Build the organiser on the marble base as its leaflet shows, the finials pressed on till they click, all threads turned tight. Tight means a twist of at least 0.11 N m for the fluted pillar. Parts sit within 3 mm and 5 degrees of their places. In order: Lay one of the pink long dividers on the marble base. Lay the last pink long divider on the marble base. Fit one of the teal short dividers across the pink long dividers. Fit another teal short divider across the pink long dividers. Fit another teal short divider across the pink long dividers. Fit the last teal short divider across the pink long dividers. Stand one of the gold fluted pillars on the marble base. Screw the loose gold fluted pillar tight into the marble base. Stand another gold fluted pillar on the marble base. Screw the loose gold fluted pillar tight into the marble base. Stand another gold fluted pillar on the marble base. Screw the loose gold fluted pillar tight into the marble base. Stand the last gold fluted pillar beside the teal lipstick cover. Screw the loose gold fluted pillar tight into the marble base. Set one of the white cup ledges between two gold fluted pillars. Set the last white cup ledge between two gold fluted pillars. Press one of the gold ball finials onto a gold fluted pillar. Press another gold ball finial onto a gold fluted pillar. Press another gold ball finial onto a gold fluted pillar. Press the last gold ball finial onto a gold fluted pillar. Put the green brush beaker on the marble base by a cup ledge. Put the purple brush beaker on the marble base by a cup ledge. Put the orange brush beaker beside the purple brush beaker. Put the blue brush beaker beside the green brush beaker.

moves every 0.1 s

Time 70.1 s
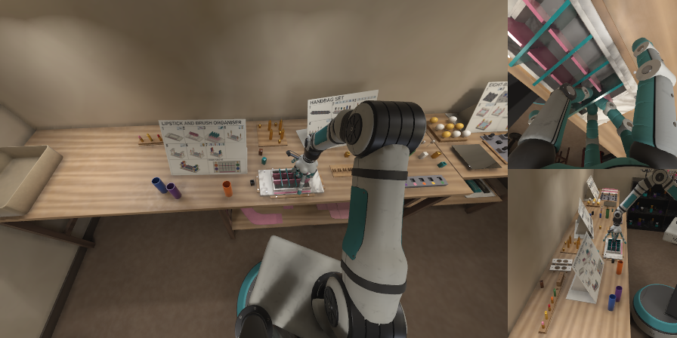C556 R564703377500600501600500506009t500486646i592470643m506510645r493510646l401468641e561561313

R501474498i515495490m505506502r496505501l488496490
R500463498i512496491m502502501r499501501
R500459498i508497493m499499500r501499500l492498494
R500463499i506498495m498498500r502498500
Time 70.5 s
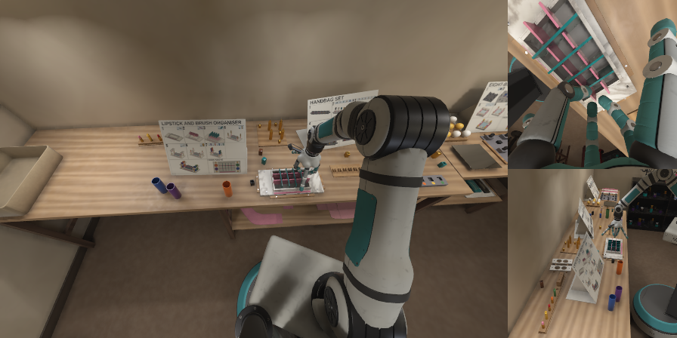C556 R564690377499600502600501506017t500485646i609464632m511514647r490514647l393465634e560553306

R501471499l496499497
R501484499l496499496
R501494499l497499497
Rl497499497
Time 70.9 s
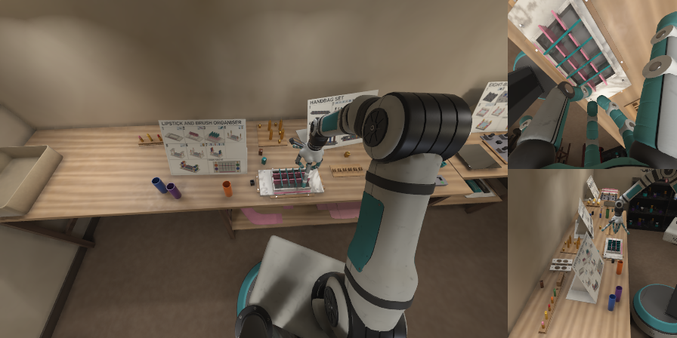C556 R564682377499600501600501506014t500485646i613463629m509513647r491512647l390464632e560549302

hold
Rt500499501
Rt500489505i496501504m506508504r494509504l501500501
Rt500465508i488504509m520528507r479528507l510503507
Rt500450505i479507514m535547503r465547503l519506512
